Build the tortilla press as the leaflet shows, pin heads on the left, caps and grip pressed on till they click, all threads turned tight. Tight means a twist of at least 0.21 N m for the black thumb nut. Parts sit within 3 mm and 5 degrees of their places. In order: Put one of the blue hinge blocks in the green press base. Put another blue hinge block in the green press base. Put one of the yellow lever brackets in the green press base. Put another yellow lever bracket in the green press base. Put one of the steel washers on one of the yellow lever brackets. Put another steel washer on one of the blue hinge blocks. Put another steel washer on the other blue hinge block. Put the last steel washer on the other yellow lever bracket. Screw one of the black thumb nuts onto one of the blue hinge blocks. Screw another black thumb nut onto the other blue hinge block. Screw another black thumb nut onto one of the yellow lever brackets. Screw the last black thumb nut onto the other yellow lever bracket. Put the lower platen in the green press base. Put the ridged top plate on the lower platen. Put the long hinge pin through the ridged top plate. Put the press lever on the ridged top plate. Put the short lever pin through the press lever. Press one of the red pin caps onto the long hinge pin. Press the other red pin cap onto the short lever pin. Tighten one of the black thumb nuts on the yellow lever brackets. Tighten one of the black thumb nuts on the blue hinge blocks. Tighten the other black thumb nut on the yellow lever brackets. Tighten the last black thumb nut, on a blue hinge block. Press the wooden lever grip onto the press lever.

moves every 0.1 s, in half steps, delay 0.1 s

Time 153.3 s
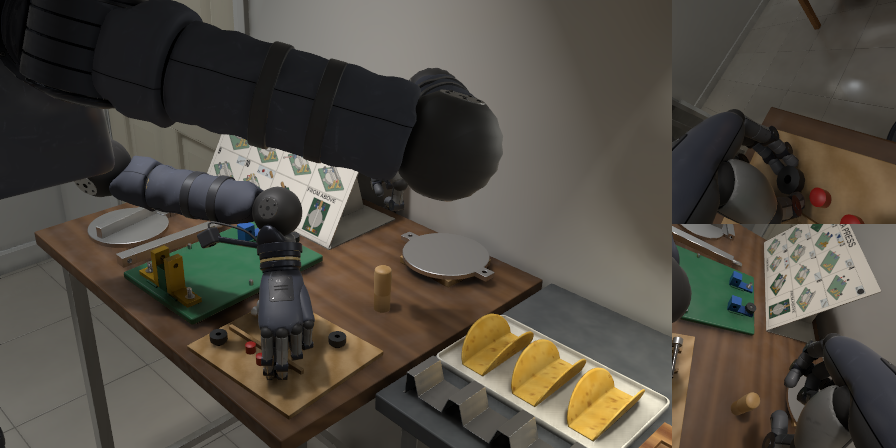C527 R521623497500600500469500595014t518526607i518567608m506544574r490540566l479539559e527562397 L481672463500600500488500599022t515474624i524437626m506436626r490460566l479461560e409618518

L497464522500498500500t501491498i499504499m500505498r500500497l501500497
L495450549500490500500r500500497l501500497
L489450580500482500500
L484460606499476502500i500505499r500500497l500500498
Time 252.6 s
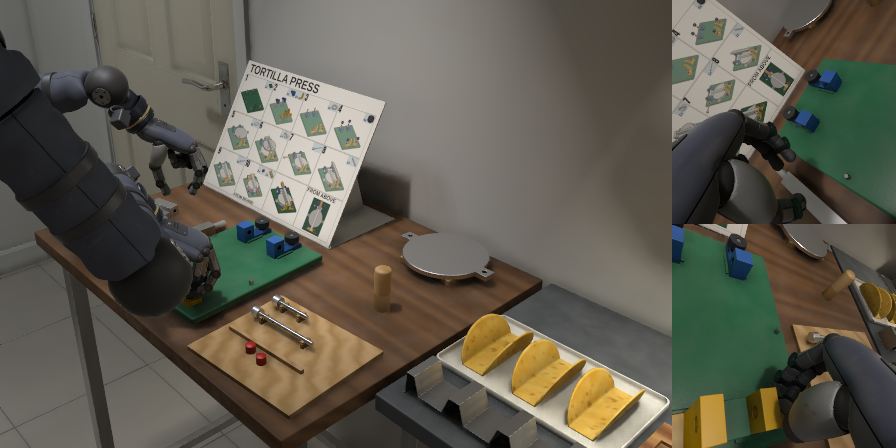C527 R443667508500600502599500516000t527547619i524556624m505561625r490543556l478542551e449614428 L430646560500600500403500474031t515476624i524430626m506430625r490459565l478461560e326604556

Rt493515493i497487495m499484493
Rt494514493i497488495
R493500489497492501500t492503498i498495498m499490496r500498502l500499501
R494500487497484501500t491486503i500507500m501501498r500496504l501498505
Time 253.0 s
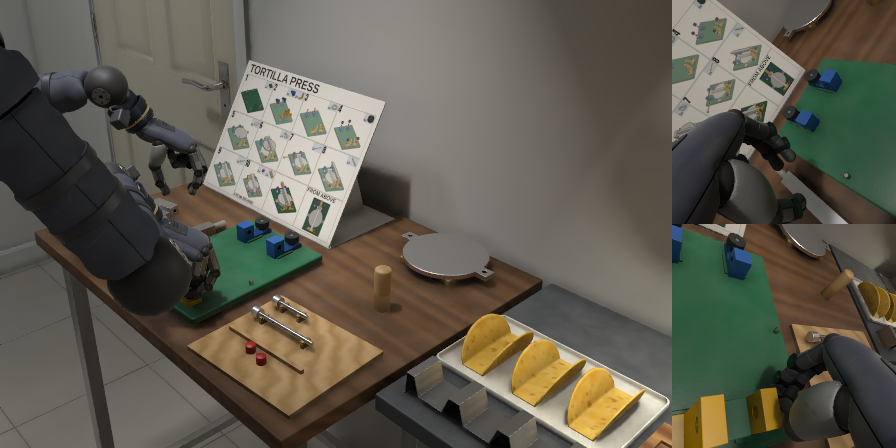C527 R443667508500600501599500516000t527547619i524556625m505561626r490543556l478542551e449614429 L429646560500600500403500474031t515476624i524430626m506430625r490459565l478461560e326604556

R494502487497480501500t489476504i501514501m501508499r500499506l501497506
R494500487498480499500t488472506i501515502m501509500r500499505l501499507
R492502487498480499500t487469506i500510501m500508501r500500503
R492506485497478501500t485469505m500503500r500500502
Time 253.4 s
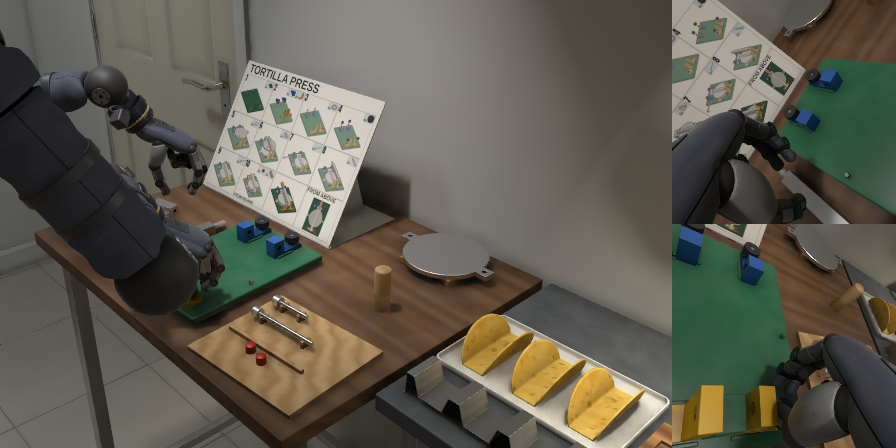C527 R443666509501600501596499528015t526539620i525569626m506569625r490541562l479539558e452613427 L429646560500600500403500474031t515476624i524430626m506430625r490459565l478461560e326604556

R499504491497476501500t485479501r500500502l500500501
R502494501500478500500t497500500m500499500r500500502
R508472501500486500500t502509500i500499500r500500502
R523454493502492501500t505512501r500500502e533476481 L504500499
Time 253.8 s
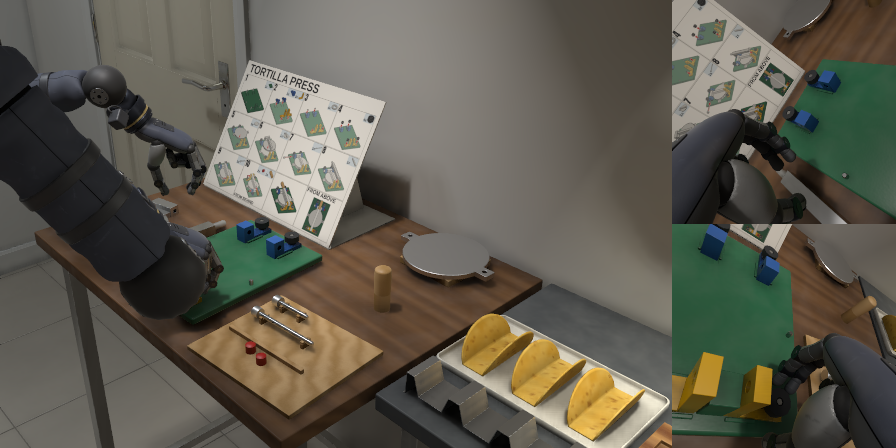C527 R442666506500600500591500542042t511514624i524571626m506570625r490541564l479539559e455611423 L429645559500600501403500474031t515476624i524430626m506430625r490459565l478461560e326604556

R556452476509492505500t503507500e552460450 L520496483
R590464464514488509500e563446415 L539492464498496499500
R607476455514486509500e559436402 L558492450498490499500
R612484454514486509500e548432404 L572492441496484499500
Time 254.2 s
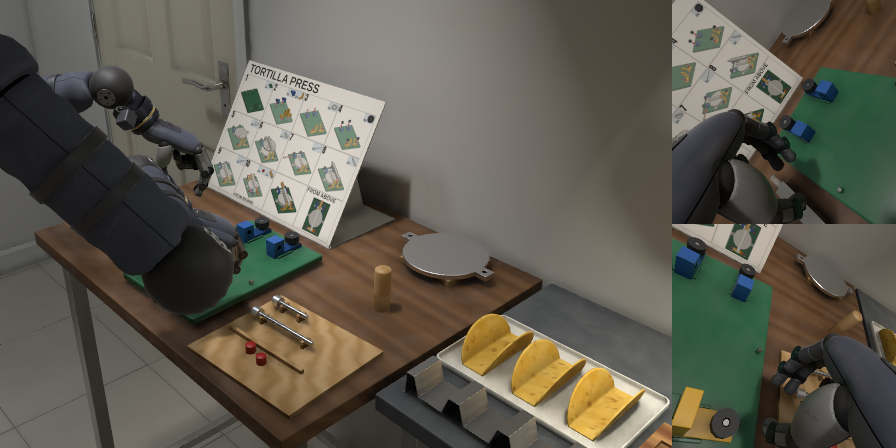C527 R456657501496600506587500549031t515523624i524570626m506570625r490541566l479539559e465603413 L435644555500600499404500472031t515476624i524430626m506430625r490459565l478461560e330606555

R609492456514488509500e535432411 L574492440494480498500
R608494458514488509500e528430421 L572492441495478496500
R608494459514488509500e522432433 L570494441495478496500
R607496457514488509500e517438447 L570496439495480496500
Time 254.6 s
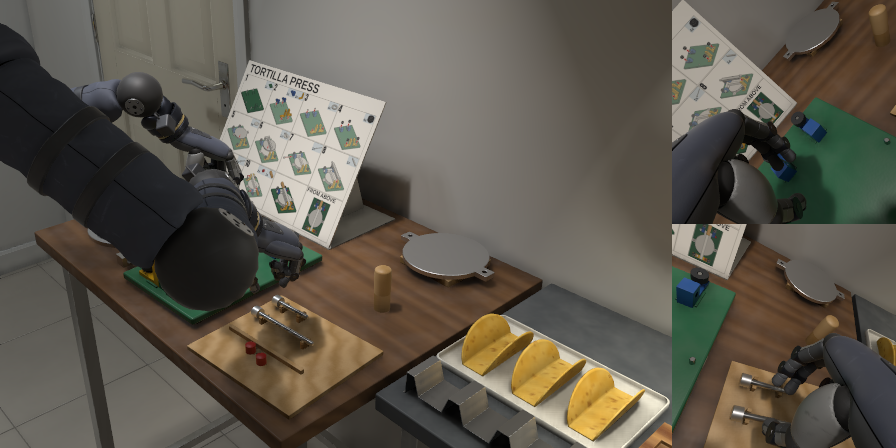C527 R479655492489598515582500557031t515523624i524570626m506570625r490541566l479539559e473589394 L451643542502600496409500458031t515476624i524430626m506430625r490459565l478461560e347611546

R608498458514488509500 L572496439495480496500
R608500459511488510500 L574496440495478496500
R598500463510490509500 L574496440495478496500
R586498467508492507500 L570496441495480496500e574482459
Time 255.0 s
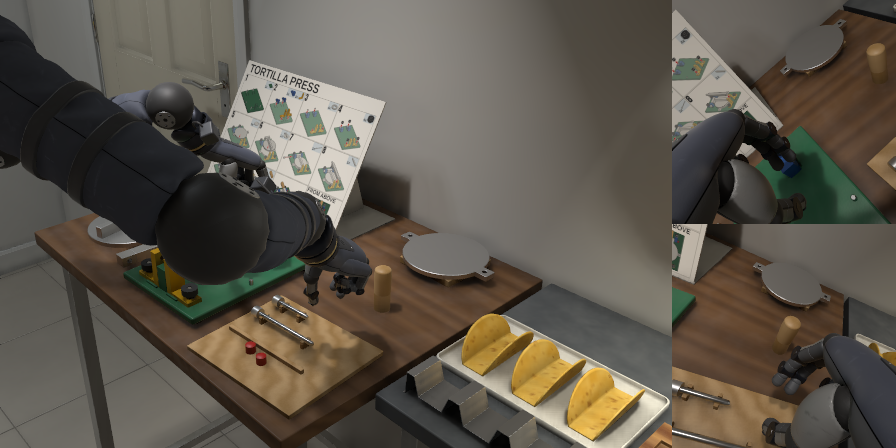C527 R502655483480595522577501564031t515523624i524570626m506570625r490541566l479539559e477576386 L467642528505600492417500444031t515476624i524430626m506430625r490459565l478461560e363613534

R567498476 L564496445497482497500e569468482
R545498483504498501500 L557498453497486497500e563462495
R520500492 L543498464499490497500e549466499
R505500497 L529498476e534474500
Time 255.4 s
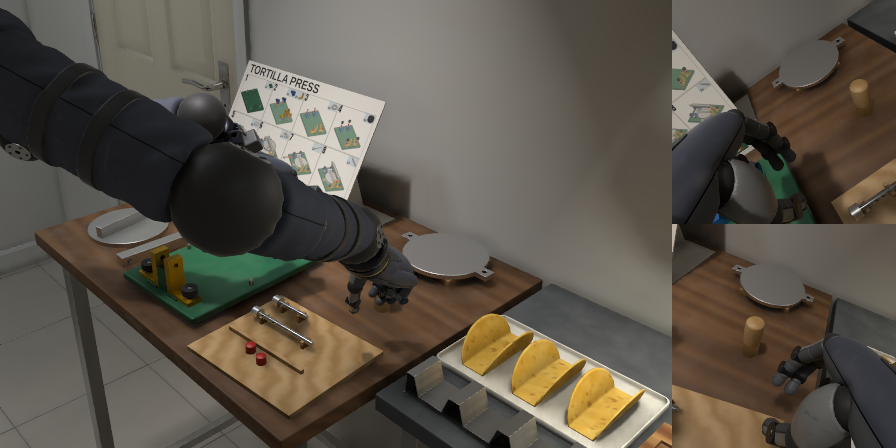C527 R515654478477594526575500566031t515523624i524570626m506570625r490541566l479539559e480570386 L480642517508599490424500435031t515476624i524430626m506430625r490459565l478461560e379607528

L513498487e516486501
R497500501 L503500497498500499500e503496503
hold
hold
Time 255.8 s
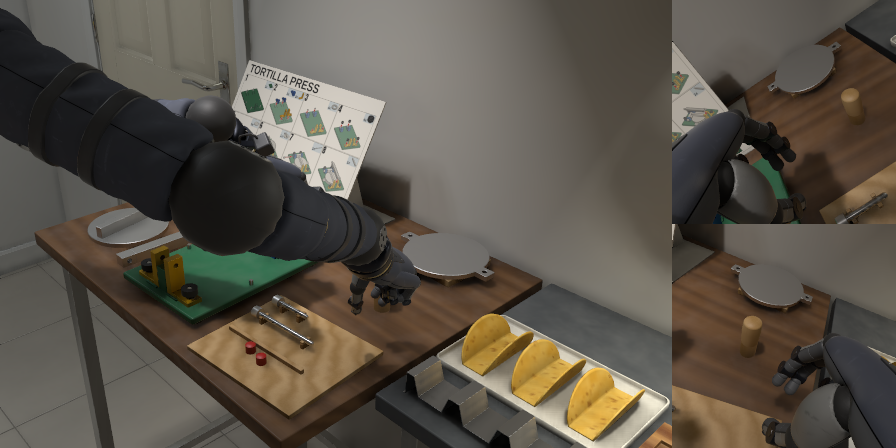C527 R515654478477594526575500566031t515523624i524570626m506570625r490541566l479539559e480569386 L483642514509599490425500433031t515476624i524430626m506430625r490459565l478461560e383603528

hold
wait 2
L499498502
hold
hold
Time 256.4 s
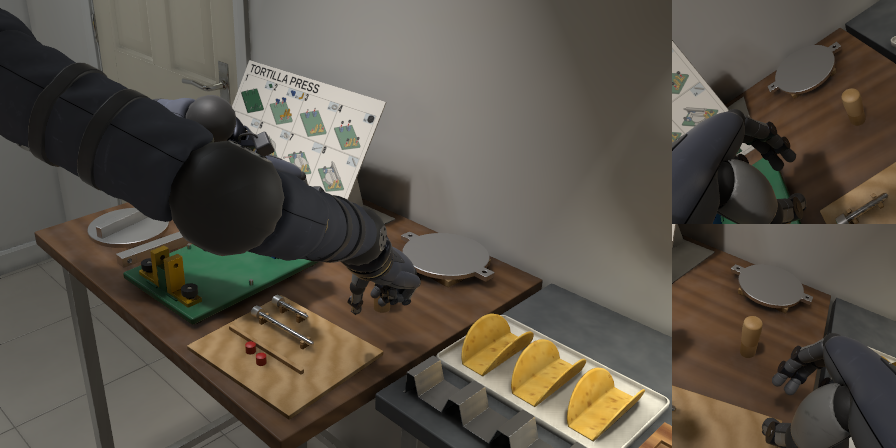C527 R515654478477594526575500566031t515523624i524570626m506570625r490541566l479539559e480569386 L483641515509599490425500434031t515476624i524430626m506430625r490459565l478461560e383603528

hold
B503500500
B512500500
L499502502 B523500500
B535500500
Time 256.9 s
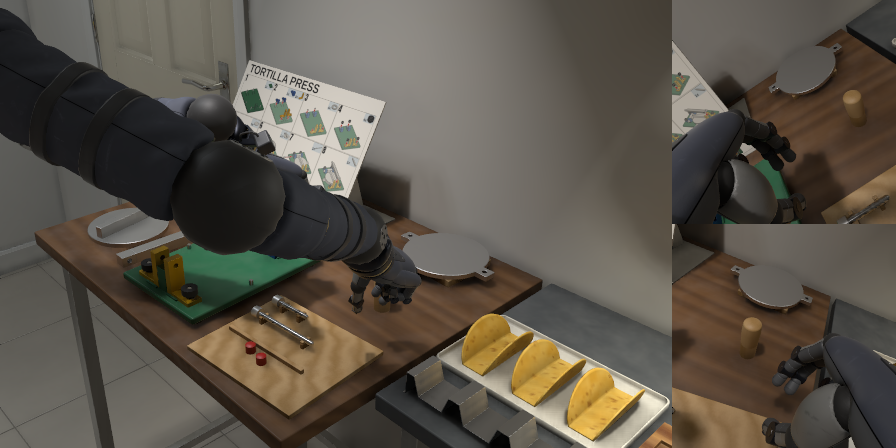C527 R516654479477594526575500566031t515523624i524570626m506570625r490541566l479539559e482570388 L484641515509599490425500434031t515476624i524430626m506430625r490459565l478461560e385603530

B545500501
B553500501
B559500500
B563500500
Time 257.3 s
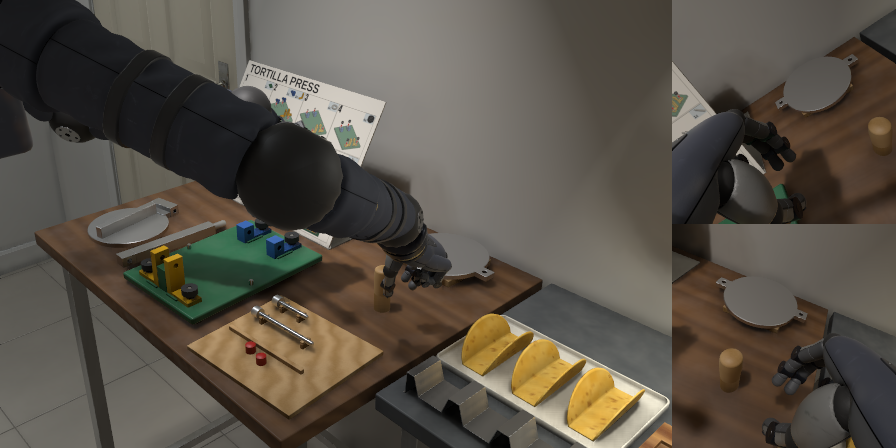C527 R530654492477594526575500566031t515523624i524570626m506570625r490541566l479539559e495570400 L498642528509599490425500433031t515476624i524430626m506430625r490459565l478461560e398603542

B565500500
B564500500
B562500500
B557500500
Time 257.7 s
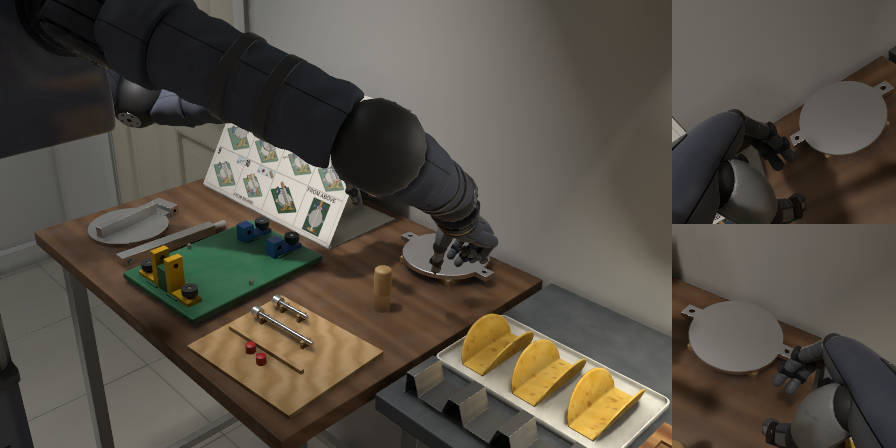C527 R551654510477594525575500566031t515523624i524570626m506570625r490541566l479539559e516569418 L518642547509599490425500433031t515476624i524430626m506430625r490459565l478461560e418603560

B550500500
B541500500
B531500500
B519500500
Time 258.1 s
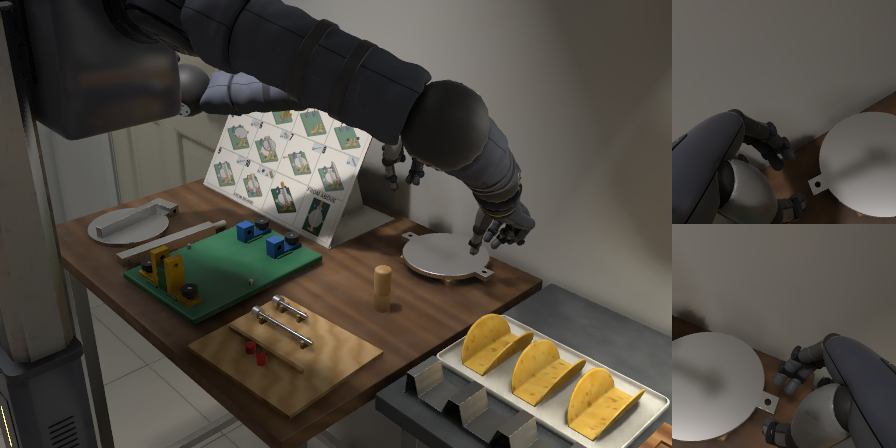C527 R568655526477594525575501566031t515523624i524570626m506570625r490541566l479539559e532569433 L535642562509599490425500433031t515476624i524430626m506430625r490459565l478461560e435603575

B508500500
hold
hold
hold
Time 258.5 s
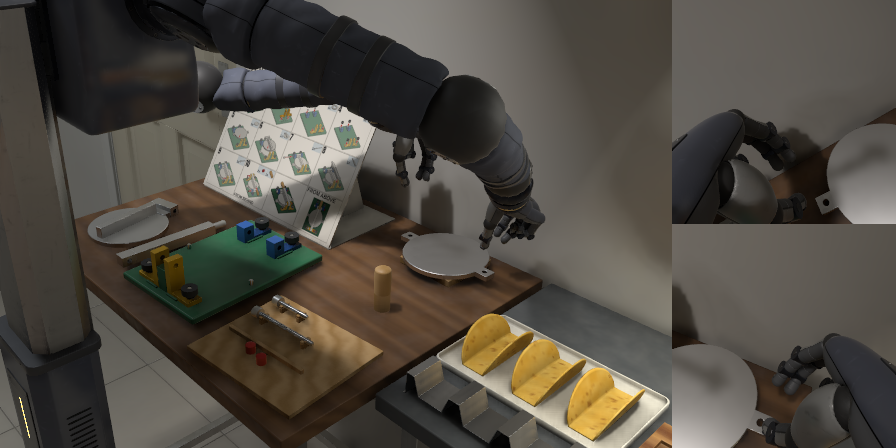C527 R571655529477594525575501566031t515523624i524570626m506570625r490541566l479539559e536569437 L539642565509599490425500433031t515476624i524430626m506430625r490459565l478461560e439603578

hold
L503502503
hold
hold
